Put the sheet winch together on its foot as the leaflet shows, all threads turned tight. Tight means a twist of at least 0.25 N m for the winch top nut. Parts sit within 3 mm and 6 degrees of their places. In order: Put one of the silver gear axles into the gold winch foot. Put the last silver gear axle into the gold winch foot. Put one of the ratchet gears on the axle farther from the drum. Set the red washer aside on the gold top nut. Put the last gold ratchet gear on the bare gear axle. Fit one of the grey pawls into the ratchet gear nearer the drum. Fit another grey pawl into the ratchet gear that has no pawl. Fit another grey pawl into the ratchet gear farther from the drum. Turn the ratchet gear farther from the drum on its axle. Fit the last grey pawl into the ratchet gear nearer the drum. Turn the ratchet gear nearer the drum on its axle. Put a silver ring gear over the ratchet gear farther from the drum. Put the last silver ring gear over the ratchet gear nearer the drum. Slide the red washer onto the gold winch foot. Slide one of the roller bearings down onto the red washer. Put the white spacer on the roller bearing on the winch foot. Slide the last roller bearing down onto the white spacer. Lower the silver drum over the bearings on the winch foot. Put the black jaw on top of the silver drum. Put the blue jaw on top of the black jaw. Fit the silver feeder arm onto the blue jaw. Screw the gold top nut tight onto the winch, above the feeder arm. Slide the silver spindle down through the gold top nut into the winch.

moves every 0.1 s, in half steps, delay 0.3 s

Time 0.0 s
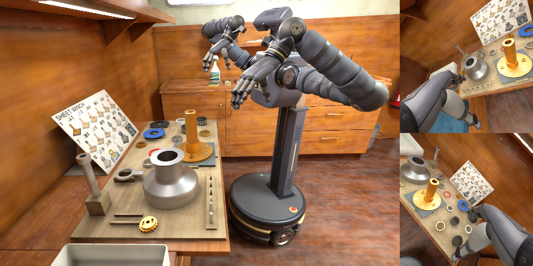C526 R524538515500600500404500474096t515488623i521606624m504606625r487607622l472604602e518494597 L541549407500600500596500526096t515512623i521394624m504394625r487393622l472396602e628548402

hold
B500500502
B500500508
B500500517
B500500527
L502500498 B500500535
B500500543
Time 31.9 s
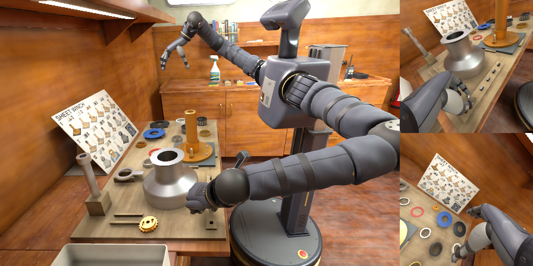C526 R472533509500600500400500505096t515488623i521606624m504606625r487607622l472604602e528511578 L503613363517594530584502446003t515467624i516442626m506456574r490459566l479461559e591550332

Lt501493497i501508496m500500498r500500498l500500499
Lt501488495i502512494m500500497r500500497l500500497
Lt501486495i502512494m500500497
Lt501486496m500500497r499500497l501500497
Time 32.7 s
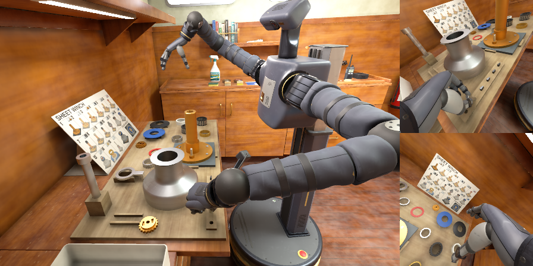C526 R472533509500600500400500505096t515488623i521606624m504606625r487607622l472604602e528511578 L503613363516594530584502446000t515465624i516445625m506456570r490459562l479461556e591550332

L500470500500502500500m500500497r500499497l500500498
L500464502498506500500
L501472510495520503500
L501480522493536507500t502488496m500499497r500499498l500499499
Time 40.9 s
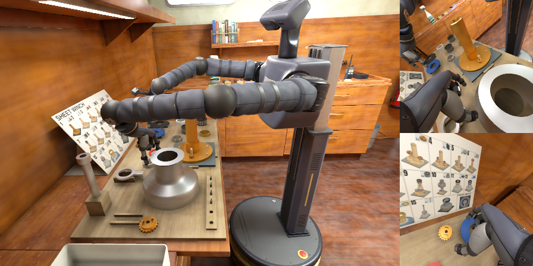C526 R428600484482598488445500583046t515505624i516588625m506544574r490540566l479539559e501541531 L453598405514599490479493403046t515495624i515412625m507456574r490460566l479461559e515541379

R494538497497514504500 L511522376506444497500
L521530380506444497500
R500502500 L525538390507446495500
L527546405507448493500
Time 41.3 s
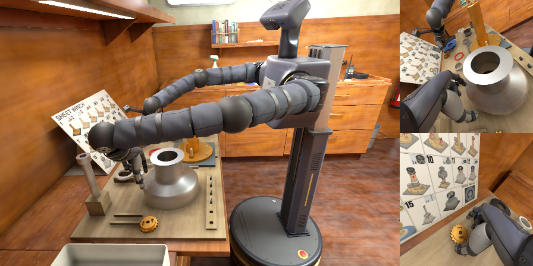C526 R423614481477597490461500592046t515505624i516588625m506544574r490540566l479539559e501552518 L453602378517599501521497402046t515495624i515412625m507456574r490460566l479461559e523546365

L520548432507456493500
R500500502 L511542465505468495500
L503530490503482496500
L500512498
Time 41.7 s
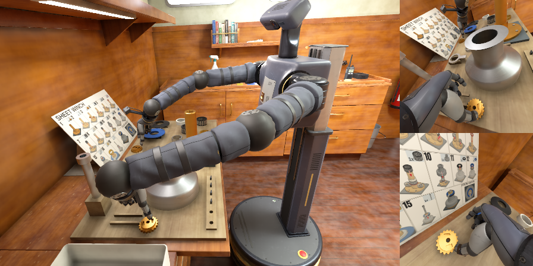C526 R423614480476597490461500592046t515505624i516588625m506544574r490540566l479539559e501552517 L458611358519597513555501417046t515495624i515412625m507456574r490460566l479461559e532552355

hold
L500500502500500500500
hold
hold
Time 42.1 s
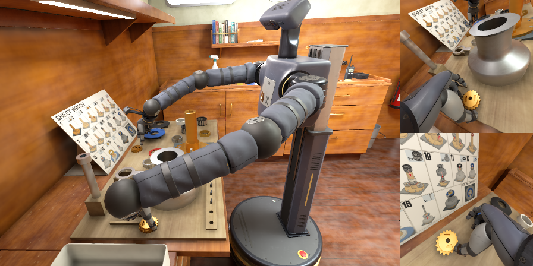C526 R423615481476597490461500592046t515505624i516588625m506544574r490540566l479539559e501552518 L459615357519597516562501422046t515495624i515412625m507456574r490460566l479461559e534554354

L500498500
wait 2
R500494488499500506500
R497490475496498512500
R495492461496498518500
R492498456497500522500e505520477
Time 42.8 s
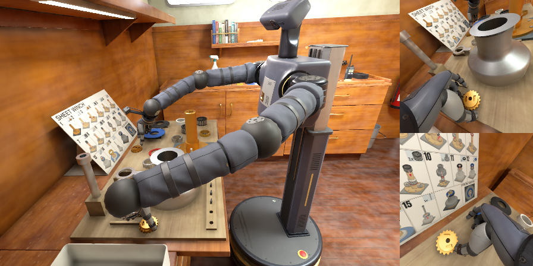C526 R423614481476596490461500592046t515505624i516588625m506544574r490540566l479539559e501552517 L459615357520597516562501422046t515495624i515412625m507456574r490460566l479461559e534554354

R493508465498500518500e505528478
R495514479498500512500e506524489
R497510494
R500504498499500504500
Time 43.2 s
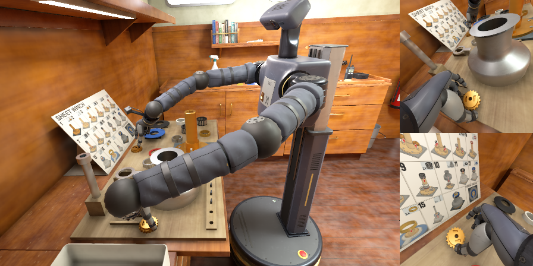C526 R421613472464592487460497592046t515505624i516588625m506544574r490540566l479539559e502555513 L459615357520597516562501422046t515495624i515412625m507456574r490460566l479461559e534554354

hold
hold
hold
R498508502t500506500i500493500 L500508502t500495500i500505500
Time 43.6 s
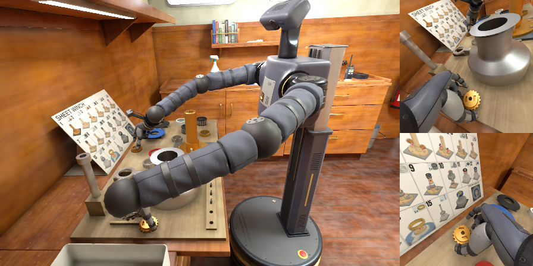C526 R420615470459590487461496592046t515505624i516588625m506544574r490540566l479539559e502556513 L459615357520597516562501422046t515495624i515412625m507456574r490460566l479461559e534554354

R498518502500502498500 L498516502
R500522500e505524491 L498518502500500498500i500505500
R500518500t500505500i500494500e505524497 L498516502t500496500i500505500
R500514502e503522496 L500512502t500496500i500505500
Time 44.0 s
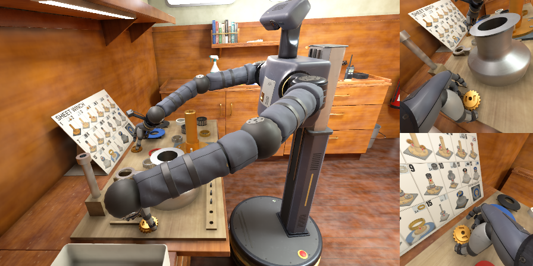C526 R420616471460590487461496592041t515508624i516585625m506544574r490540566l479539559e502558512 L459616357520597516562501422042t515493624i515414625m507456574r490460566l479461559e533555354

R500510502t500504500i500495500 L502508500i500505500e502512500
Rt500499500i500496500 L502504500t500497500i500505500
Ri499496500 Lt500497500i500505500
Rt500504500i500497500 Lt500496500i500505500
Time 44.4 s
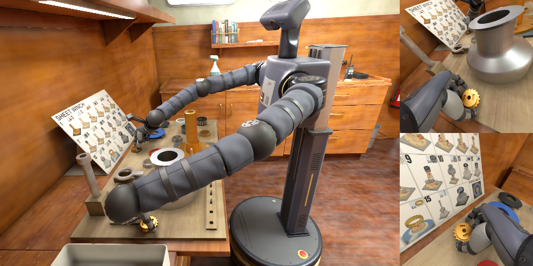C526 R420620471460591487461496592033t515513624i516578625m506544574r490540566l479539559e503562511 L458619357520596516562500422034t515488624i515420625m507456574r490460566l479461559e532557356

Rt500509500i500495500m500500498r500500498l500500498 Lt500499500i500501500
Rm500500497r500500497 Lt500495499i500505499
Rt500509499i501493499m500500497l501500497 Lt501493499i501506499m500500497r500500498l500499498
Ri501492499m500500497r500500497l501501498 Lt501492499i501508499r500500497l501500497
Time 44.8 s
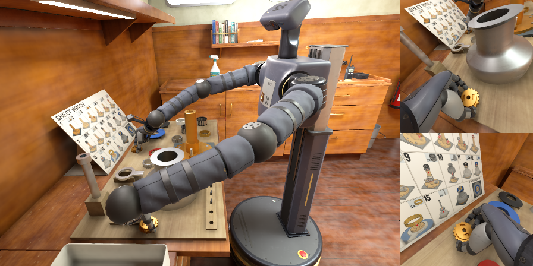C526 R420620471460591487461496592032t515512624i515575625m506544574r490540566l479539559e503562511 L458619357520596516562500422030t515486624i515425625m507456574r490460566l479461559e532557356

Rm500500497r500501498 Lt500492499i501507499m500500497
Rt500508499r500501498l500501498 Lt500491499i500508499m500500497r500500497l500500498
Lt500490499i500509499m500500497r500500497l500500498
Ri500493499m500500499 Lt501488499i501510499m500500497l500500498
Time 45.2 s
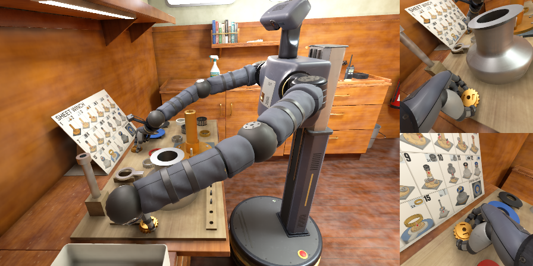C526 R420620471460591487461496592028t516515624i516574625m506544570r490540562l479540556e503562511 L459619357520597517562500422025t515483624i516428625m507456571r490460563l479461557e532557356

R500494500500496500500 Lt501487498i502512498m500500497r500500497l501499498
R504484501500486500500e493498535 Lt501485498i502513498m500500497l501499498
R522474503500470498500t499507500i500492499e489498577
R544470506500456498500t500509499i501492499m500500499r500501499 Li501513497m500500497r499499498l500499498
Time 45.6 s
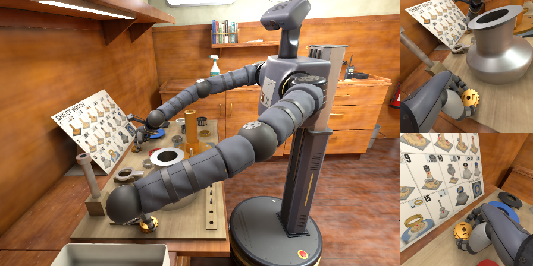C526 R420620471460591487461496592027t516516624i516573625m506544568r490541561l479540555e503562511 L459619357520597517562500422024t515482624i515429625m507456568r490460561l479461555e532557356

R567468509500448500500t500508499i501492499m500501498r500501498l500500499
R583468510498444498500t500508499i501492499m500501498r500501498l500501498
R594468509499442496500t499500501i499500501m500500508r500499506l500499505e514472617 L500504500m500499499r500499499l500499499
R562480507500460498500t499500502i499501502
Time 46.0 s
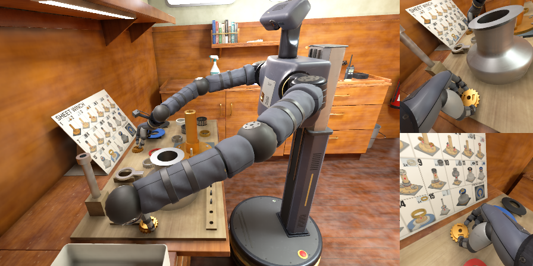C526 R425615471464591480444496583016t515524624i516566624m506544568r490541560l479540554e501561526 L458619357520596517562501422024t515482624i516429626m507456565r490460558l479460553e532557356

R524494501t499500501i499500501
Rt500504500i500496500m500500502 Lt501487498i501511498r500499499
Rt500506500i500495500
Ri500496500 Lt501485497i501512497r500499499
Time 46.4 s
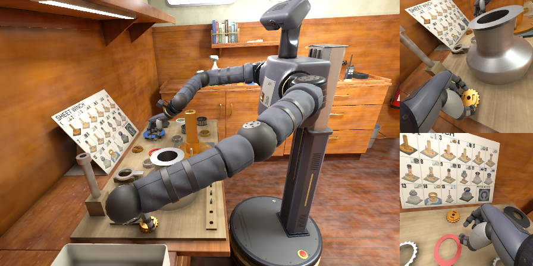C526 R442609473474591468417496556011t515528624i515563626m506544574r490541565l478539558e504557549 L459619357520597517562500422024t515482624i515430625m507455563r490458557l478458551e532557356

Rt500504500i501495500 L500500500500500500500
Rt500505500i501495500
Rt500505500i501495500
Rt500505500i500495500
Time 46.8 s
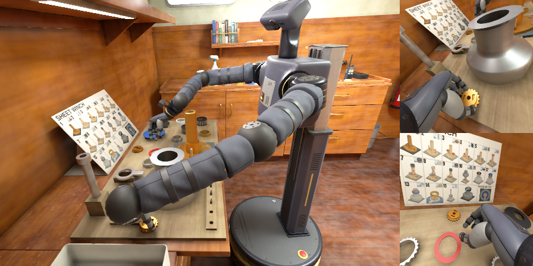C526 R442609472475591468417497556002t515533624i516558626m506543574r490541566l478539559e504557549 L458619357520597517562501422025t516482624i515430625m507455563r490457556l478458551e532557356

Rt500505500
Rt500501500i500499500 Lt500488498i502511498
R500498500t500491500i498515501 Lt500493499i501506499
R500496500t500482499i498520500 Lt500494499m500500501r500500501l500501501
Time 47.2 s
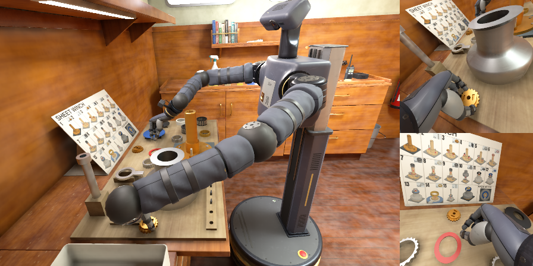C526 R442609472475591468417497556000t515539625i516552626m506543574r490541566l478539559e504557549 L458619357520596517562501422024t516482624i515429625m507455563r490457556l478458551e532557356

R500494500t500475499i499526499 Lt500493499m500500502r500500502
R500492500t500474500i500525499 Lm500501503l501501502
R500490500 Li501506499
R500488500t500490500
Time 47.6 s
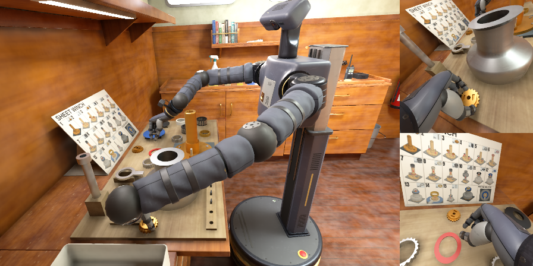C526 R442608472475591468417497556012t515528624i515567626m506544574r490541566l478539559e504556549 L458619357520596517562501422025t515482624i515429625m507455563r490457556l478458552e532557356

R500490502
hold
R502500500
hold
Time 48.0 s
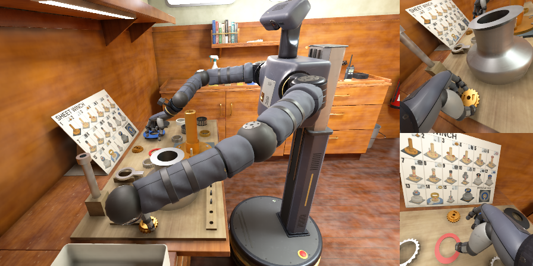C526 R442606472475591468417497556044t515506625i515587626m506543574r490541566l478539559e503555549 L458619357520596517562501422025t515482624i515429625m507456566r490457558l479459553e532557356

R500500500
hold
R496502499500502500500
R482506498500512500500
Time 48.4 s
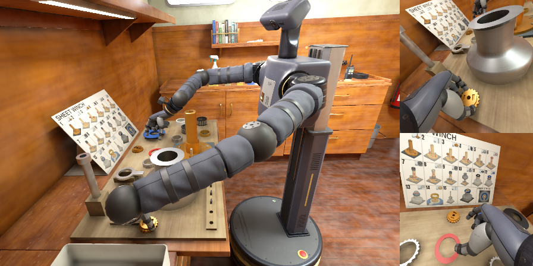C526 R442606472475591468417497556045t515505624i515588626m506543574r490541566l478539559e504555549 L458619357520596517562501422025t515482624i515429625m507456566r490457558l479459553e532557356

R463512493498524500500
R441518490496536499500
R429524486496544499500e490514410
R431524486498546500500e494512396
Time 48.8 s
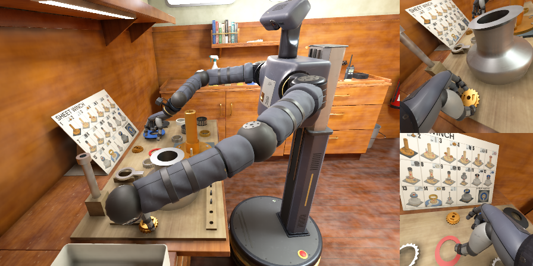C526 R438607472472591470422497563045t515505624i515588626m506543574r490541566l478539559e503557544 L458619357520597517562501422025t515482624i515429625m507456566r490457558l479459553e532557356

R443522490498540500500e499510403
R465520493498530500500 Lr500501501
R484518498500518502500
R496510501500508502500 Li500506499
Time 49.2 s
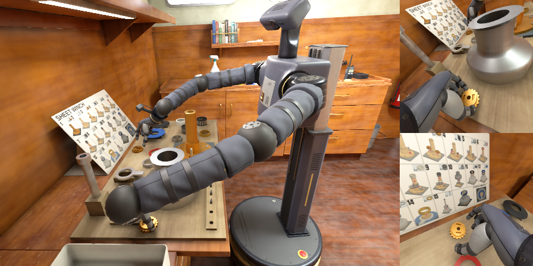C526 R424612469465591477445500584045t515505624i515588626m506543574r490541566l478539559e501559524 L458619357520596517562501422025t515482624i515429625m507456566r490457558l479459553e532557356

R500504502
hold
hold
hold
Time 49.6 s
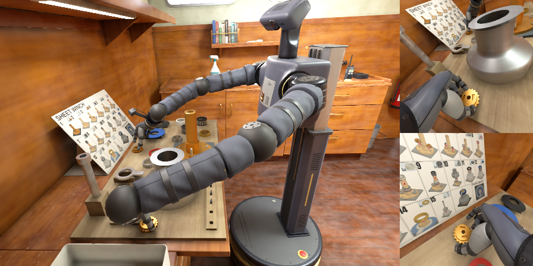C526 R422615469463591480453500588045t515505624i515588626m506543574r490541566l478539559e502561519 L458619357520596517562501422025t515482624i515429625m507456566r490458559l479459553e532557356

R498508502t500502500i500499500
R498516502t500505500i500496500
R500520500t500505500
R500516500t500505500i500496500
R500514500t500504500i500496500
R500510500t500504500i500496500
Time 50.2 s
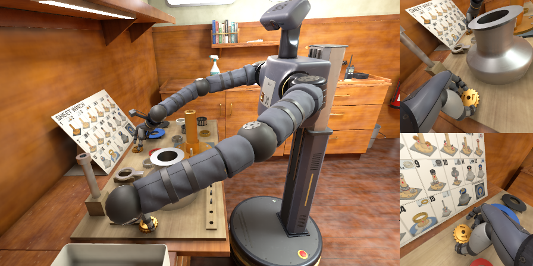C526 R422617469462591480453500588041t515508624i515585626m506543574r490541566l478539559e502562518 L458619357520596517562501422025t515482624i515429625m507456566r490458559l479459553e532557356

R500506500t500503500i500495500
Rt500503500i500495500
Rt500503500i500495500
Rt500504500i500495500
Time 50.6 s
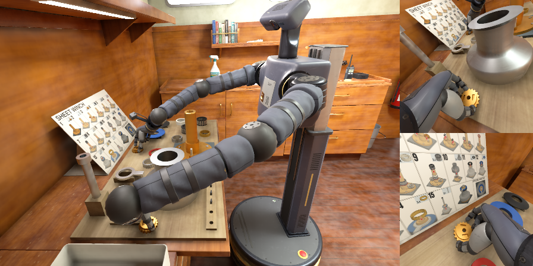C526 R422620469462591480453500588034t515513624i515581626m506543574r490541566l478539559e502564518 L458619357520596517562501422025t515482624i515429625m507456566r490458559l479459553e532557356

Rt500501500i500498500
Rt500506500i500493499m500500498r500500499l501500499
Rt501507499i501493499m500500497r500500497l501500498
Rt501509499i501492499m500500497l500500497
Rt500508499i501493499m500500497r500500497
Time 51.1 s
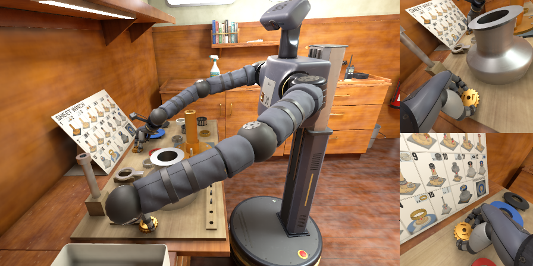C526 R422620469462590480453500588030t515515624i515576626m506543574r490541565l479539559e502564518 L458619357520596517562501422025t515482624i515429625m507456566r490458559l479459553e532557356

Rt500508499i501492499m500500497r500500497l500500498
R500500500t500509499i501491498m500500497l500501498
R502492500500494498500t500511498i500490498m500500497r500500497l501501498
R506482501500484498500t500512498i500489498m500500497l501501498
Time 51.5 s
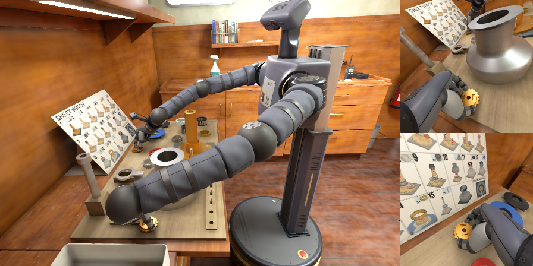C526 R422619469462590480453500588025t516518624i516573625m506544570r490541562l478539556e502564518 L458619357520596517562501422025t515482624i515429625m507456566r490458559l479459553e532557356

R522472505500468500500t501513498i501487498m500500497r499501498l500501498 Lt501492499
R543468508500454500500 Lt502491499i501508499r499499499
R571462512500442500500t502512499i502488498m500501497r500501498l500501498e503474622 Lt501492499i501507499
R591460511500434500500t502513498i502487497r500501498e514468629 Lt501491499i501508499m500499499l500500499
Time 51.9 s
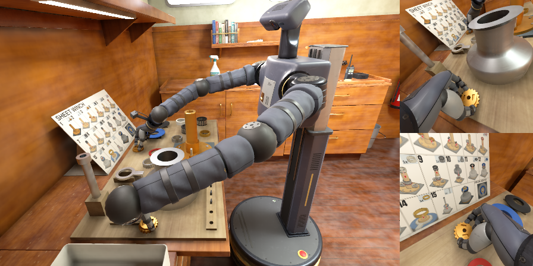C526 R424616469466591476442500582024t515519624i515572625m507544566r490541559l479541553e502562525 L458619357520596517562501422025t515482624i515429625m507456566r490458559l479459553e532557356

R603462512500432498500e525472625 Lt500492499i500507499
R608464511500430498500i501487497r500501499l500500499e533476614 Lt500493499i500506499
R608464511500430498500e537474600 Lt501493499m500500501
R608464511501430496500e540470590 Lt501492499l500500501
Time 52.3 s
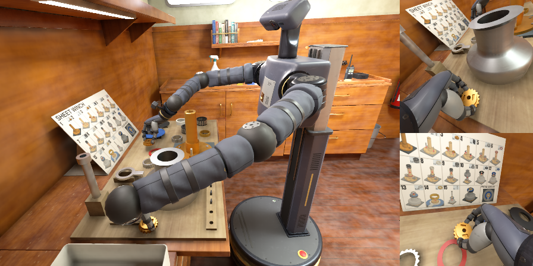C526 R442609471480591464412500548024t515519624i516571625m507545563r490542557l479542551e504557551 L458619357520596517562501422025t515482624i515429625m507455565r490458558l478459553e532557356

R608464511501430496500e543468583 Lt501493499
R606466509498430498500e543470571
R604470494498430498500 Lr500501500
R598478479498432498500
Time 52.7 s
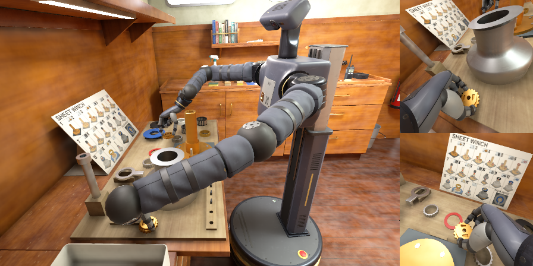C526 R466602473501592460400501499024t516519624i515571625m507545563r490543556l478542551e513551571 L458619357520596517562501422025t516482624i515429625m507455566r490457558l478459553e532557356

R575486470496440499500
R548496472496450499500
R523508483496466499500
R507518493498484500500
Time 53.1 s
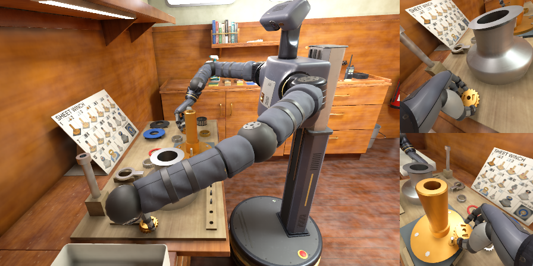C526 R486597470520591464412501453024t516519624i515571625m507545563r490543556l478542551e518547578 L458619357520596517562501422025t516482624i515429625m507455566r490458558l478459553e532558355

R502514498498494500500
hold
hold
hold
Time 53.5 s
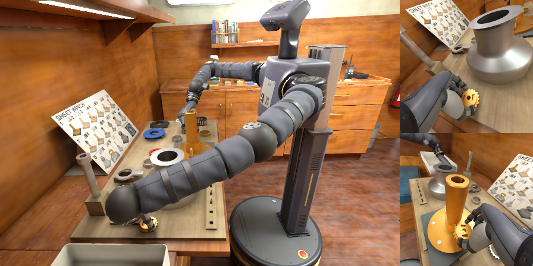C526 R490600468526590466421500439024t516519624i515571625m507545563r490543556l478542551e517549577 L458619357520596517562501422025t516482624i515429625m507455566r490458558l478459553e532558355

Rt500514497
hold
hold
R500502500504500503500
R498506500507500505500
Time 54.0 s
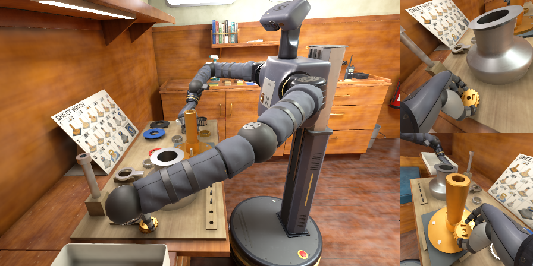C526 R490600468526590466421500439024t515519624i515571625m507545563r490543556l478542551e517549577 L458619357520596517562501422025t516482624i515429625m507455566r490458558l478459553e532558355

R500506500505500505500 Lt499493499i501506499
R500504500
R502506500 Lt499492499
R500508500 Lt500493499
